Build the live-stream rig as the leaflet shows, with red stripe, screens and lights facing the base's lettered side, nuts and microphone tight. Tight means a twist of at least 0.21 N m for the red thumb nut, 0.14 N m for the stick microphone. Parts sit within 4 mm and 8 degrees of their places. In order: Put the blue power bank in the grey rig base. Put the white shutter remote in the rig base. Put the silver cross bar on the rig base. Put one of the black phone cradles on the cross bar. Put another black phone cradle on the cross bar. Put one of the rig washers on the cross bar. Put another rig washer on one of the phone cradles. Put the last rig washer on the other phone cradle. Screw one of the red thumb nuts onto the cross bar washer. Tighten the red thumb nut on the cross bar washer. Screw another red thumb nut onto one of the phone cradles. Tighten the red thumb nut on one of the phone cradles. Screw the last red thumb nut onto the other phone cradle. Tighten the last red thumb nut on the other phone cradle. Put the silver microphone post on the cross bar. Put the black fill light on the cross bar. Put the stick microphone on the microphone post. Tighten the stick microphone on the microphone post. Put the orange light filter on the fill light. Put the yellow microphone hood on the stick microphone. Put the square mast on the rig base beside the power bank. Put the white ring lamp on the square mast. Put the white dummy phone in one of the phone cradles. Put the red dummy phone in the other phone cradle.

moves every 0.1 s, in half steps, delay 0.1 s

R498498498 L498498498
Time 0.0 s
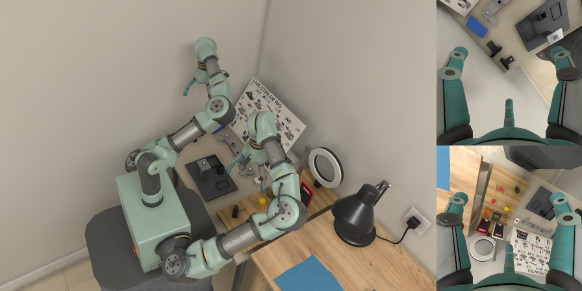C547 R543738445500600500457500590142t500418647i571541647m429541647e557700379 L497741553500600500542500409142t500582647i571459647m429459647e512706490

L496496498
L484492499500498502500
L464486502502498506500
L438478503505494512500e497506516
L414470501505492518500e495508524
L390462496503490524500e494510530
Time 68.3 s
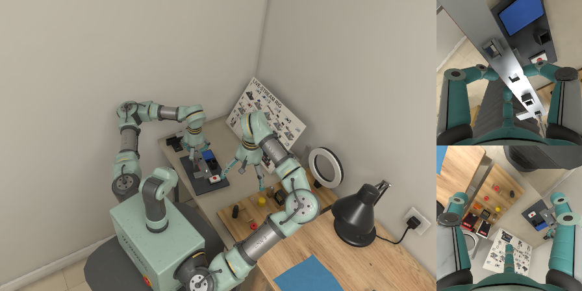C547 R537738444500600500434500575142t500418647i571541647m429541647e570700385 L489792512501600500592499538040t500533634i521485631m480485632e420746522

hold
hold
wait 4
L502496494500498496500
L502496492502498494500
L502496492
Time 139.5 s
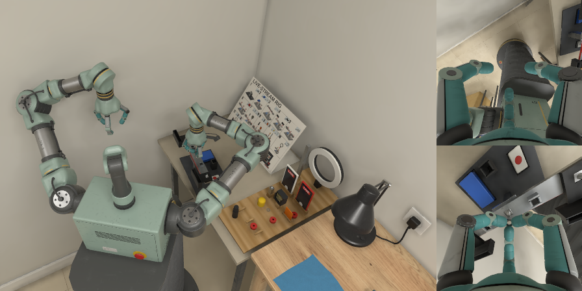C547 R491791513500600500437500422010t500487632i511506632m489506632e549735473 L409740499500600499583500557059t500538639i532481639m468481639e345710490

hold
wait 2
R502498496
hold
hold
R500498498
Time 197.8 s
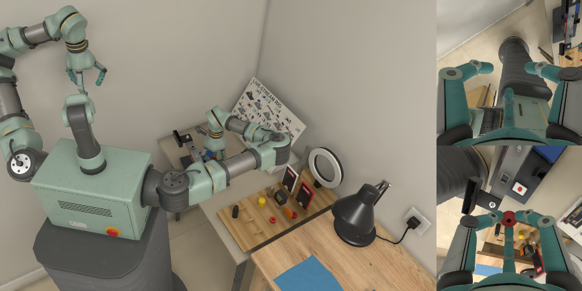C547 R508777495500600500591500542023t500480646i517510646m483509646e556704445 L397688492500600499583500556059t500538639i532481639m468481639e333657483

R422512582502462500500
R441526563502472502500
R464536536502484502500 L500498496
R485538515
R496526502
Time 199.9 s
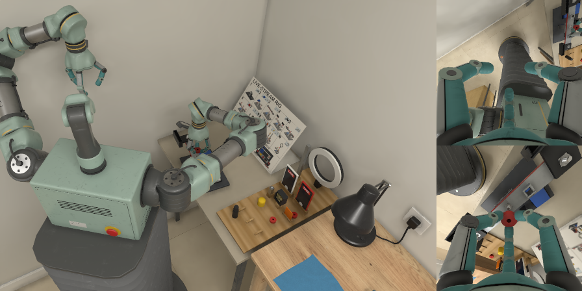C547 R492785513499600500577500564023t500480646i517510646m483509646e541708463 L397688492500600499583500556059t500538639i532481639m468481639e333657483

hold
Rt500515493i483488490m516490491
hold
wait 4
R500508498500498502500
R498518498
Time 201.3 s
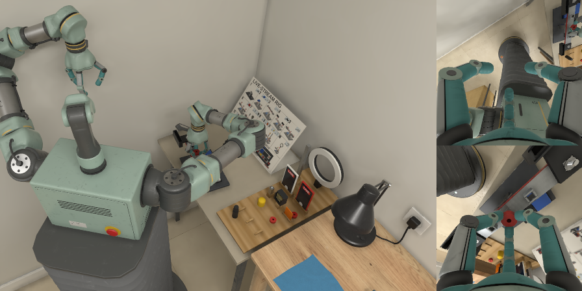C547 R491789513498600501577500564023t500480646i517509646m483509646e541711464 L397688492500600499583500556059t500538639i532481639m468481639e333657483

R502502496
R502502496
R502502496
R502502498
R500502498
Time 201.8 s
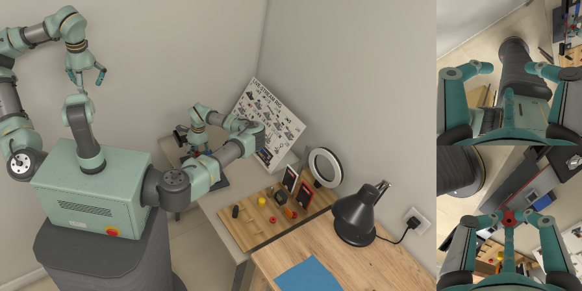C547 R492790513498600501577500564023t500480646i517509646m483509646e541712463 L397688492500600499583500556059t500538639i532481639m468481639e333657483

hold
R498500498
hold
hold
R500502498
R500506498
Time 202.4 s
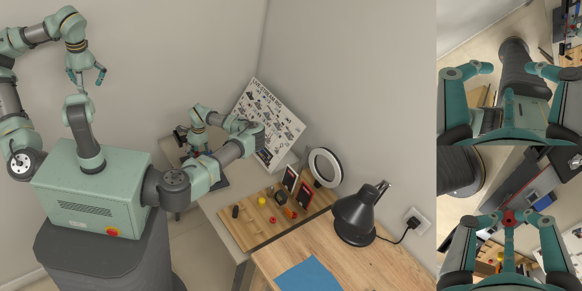C547 R492791513498600501577500564023t500480646i517509646m483509646e540712464 L397688492500600499583500556059t500538639i532481639m468481639e333657483

Ri483490490m516489491
R500502498
hold
hold
R500500498500544502500t500514493i484490491m514490492
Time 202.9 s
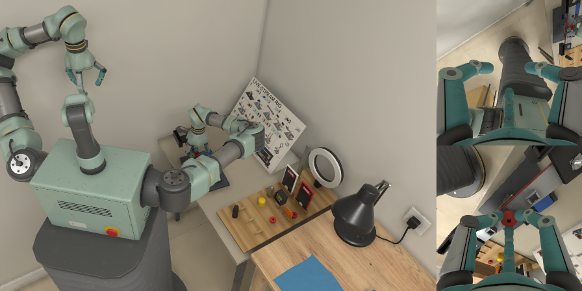C547 R492792513498600501577500564023t500480646i517509646m483509646e540713464 L397688492500600499583500556059t500538639i532481639m468481639e333657483

R500500498498588502500t500513494i485491492m513491493
R500500498498624502500t500512495i486491493m512491494
R500500498498636502500i487492493m512492494
R500500498498638502500t500511495
R500500498498638502500i488492494m511492494
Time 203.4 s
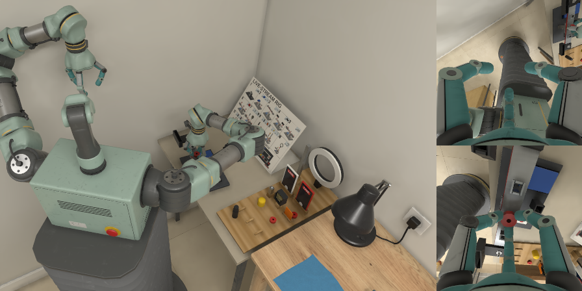C547 R492792513498600502600502501023t500480646i517509646m483509646e541716463 L397688492500600499583500556059t500538639i532481639m468481639e333657483

R500500498498638502500
R500500498498638502500
R500500500498640502500m511493494
R502500500496640502500i489493494
R502500500496640502500e490544495
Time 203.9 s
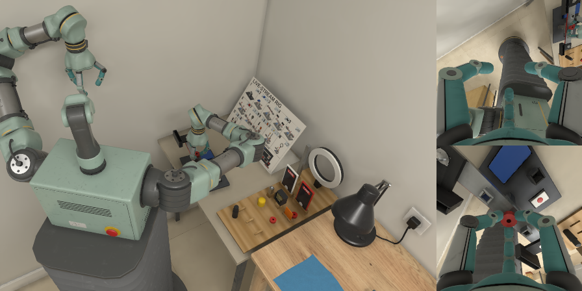C547 R491792513498600502555503416023t500480646i517510646m482509646e541723461 L397688492500600499583500556059t500538639i532481639m468481639e333657483

R502500498498638500500i489492494
R502500498498638500500
R502500498498638500500
R502500498498638502500
R502500498498638502500
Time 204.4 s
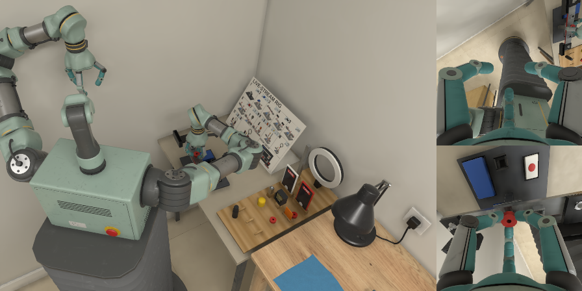C547 R491792513498600502459501409023t500480646i516510646m482510646e540731459 L397688492500600499583500556059t500538639i532481639m468481639e333657483

R502500498498638502500e492520498
R502500498496638502500e494508502
R502498498496638502500e498498502
R502498498496630502500e496500502
R502498498498594500500
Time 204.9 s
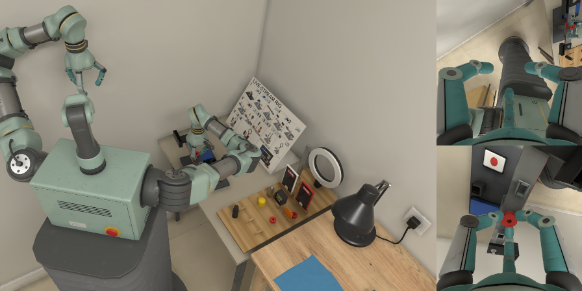C547 R491792513498600501401498486023t500481646i517510646m482510646e538734458 L397688492500600499583500556059t500538639i532481639m468481639e333657483

R502500498500550500500
hold
R502498496
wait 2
Rt500505498i494496497m506496497
Rt500499500i499500500m501500500
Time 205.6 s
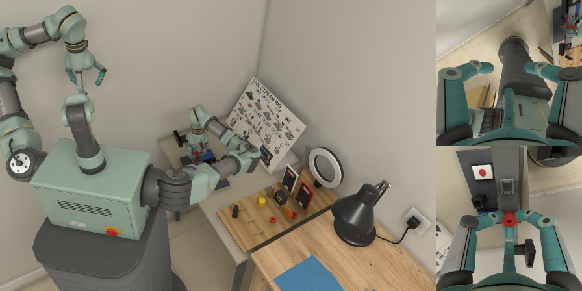C547 R491792513498600501402498517024t500481645i517510646m483510646e538735458 L397688492500600499583500556059t500538639i532481639m468481639e333657483

Rt500498500i501501500m499501500
Rt500497500i502501500m498501500
Rt500497500i503501500m498501500
Rt500498500
R500498498i501500500m499500500
hold
Rt500499500i501500500m499500500
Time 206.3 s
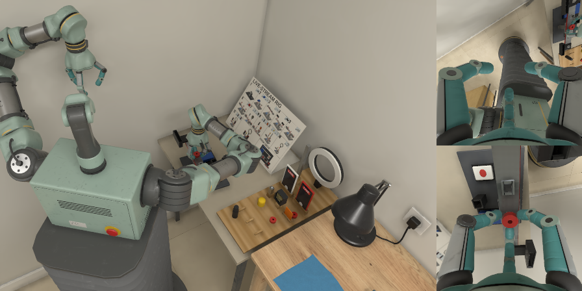C547 R492792513498600501402498517031t500477646i521512646m480512646e538735458 L397688492500600499583500556059t500538639i532481639m468481639e333657483

R498494498498500496500t500498501m499500500
R498492498496478496500m498500500
R498492500498436496500i501501500
R498494500500398498500t500499500
R498496498500376500500m500501500
R500496496500370500500
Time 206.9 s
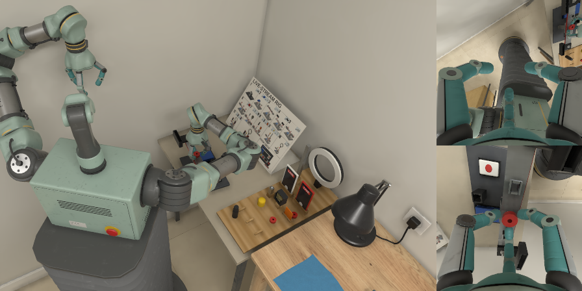C547 R492792513500600500401500488035t500475646i522513646m478512646e538731460 L397688492500600499583500556059t500538639i532481639m468481639e333657483

R500498496500368500500
R500498498500368500500
R500498498500368500500
R500496498500368500500
R500496498500368500500
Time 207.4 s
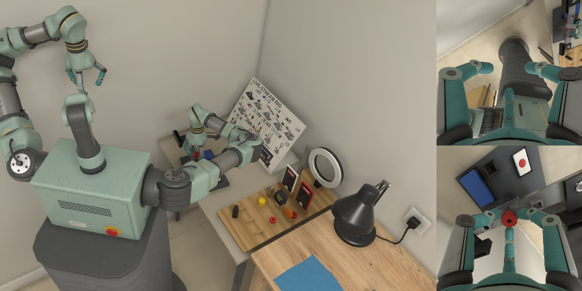C547 R491792513501600500453500412035t500474646i522513646m478513646e539724462 L397688492500600499583500556059t500538639i532481639m468481639e333657483

R500496498500368500500
R500498498500368502500
R500498498500368502500
R500498496500368500500
R500496496500368500500
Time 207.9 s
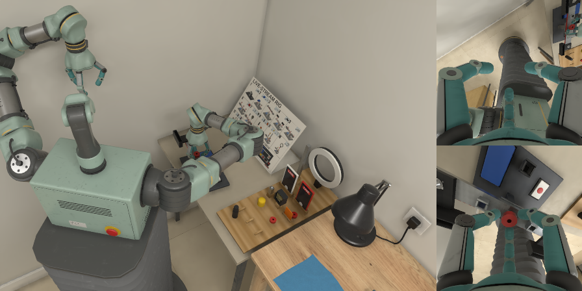C547 R491792513500600500546500411035t500474646i522513646m478513646e540717463 L397688492500600499583500556059t500538639i532481639m468481639e333657483

R500496498500368500500
R500496498500368500500
R500498498500368500500
R500498498500368500500
R500498498500368500500
